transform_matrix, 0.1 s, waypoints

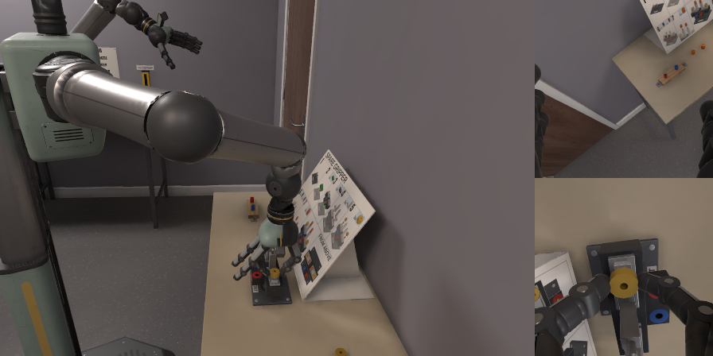R 429 -439 107, -3 2 -100, -92 39 4, 19, tips 0 -19 144, 23 90 139, 0 17 146, -23 95 136. L 449 308 528, 61 -56 -57, -79 -48 -38, 126, tips 0 76 145, 23 -74 147, 0 -74 147, -23 -74 147. Camera 77 -1025 657, 44 80 -41, 88 -47 3
right matrix: -0.393 -0.919 -0.031 0.429 -0.919 0.393 0.021 -0.439 -0.008 0.037 -0.999 0.107; gripper: 0.019; thumb: 0.000 -0.019 0.144; index: 0.023 0.090 0.139; middle: 0.000 0.017 0.146; ring: -0.023 0.095 0.136
left matrix: 0.063 -0.790 0.610 0.449 -0.677 -0.483 -0.555 0.308 0.733 -0.378 -0.565 0.528; gripper: 0.126; thumb: 0.000 0.076 0.145; index: 0.023 -0.074 0.147; middle: 0.000 -0.074 0.147; ring: -0.023 -0.074 0.147

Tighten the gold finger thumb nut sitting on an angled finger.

right matrix: -0.884 -0.467 -0.003 0.429 -0.467 0.883 0.044 -0.439 -0.018 0.040 -0.999 0.108; gripper: 0.006; thumb: 0.000 -0.018 0.144; index: 0.023 0.091 0.139; middle: 0.000 0.015 0.145; ring: -0.023 0.095 0.135
left matrix: 0.063 -0.790 0.610 0.448 -0.676 -0.483 -0.556 0.308 0.734 -0.378 -0.565 0.528
